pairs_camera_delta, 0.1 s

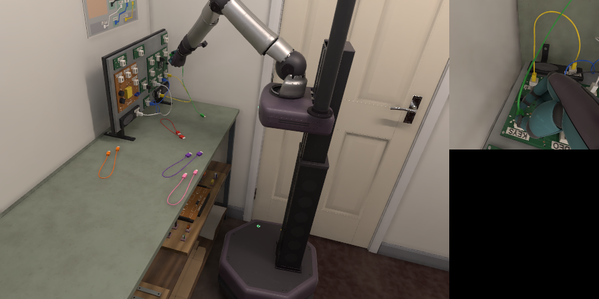R -269 -495 1751, -58 -44 68, -3 85 52, 1, tips 13 36 124, 16 58 126, 7 45 62, -10 43 55, -22 42 51. Base. Camera 1667, 7 -84 -53

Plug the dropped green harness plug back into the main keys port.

position x=-3 y=+0 z=+0 rotation rx=+2.6 ry=+1.7 rz=-2.6 grip=-1 thumb thumb_x=+3 thumb_y=+13 thumb_z=-5 index index_x=+2 index_y=-14 index_z=-5 middle middle_x=+0 middle_y=+0 middle_z=+1 ring ring_x=+0 ring_y=+0 ring_z=+1 little little_x=+0 little_y=+0 little_z=+0 | base forward=+0 left=+0 turn_left=+0.0
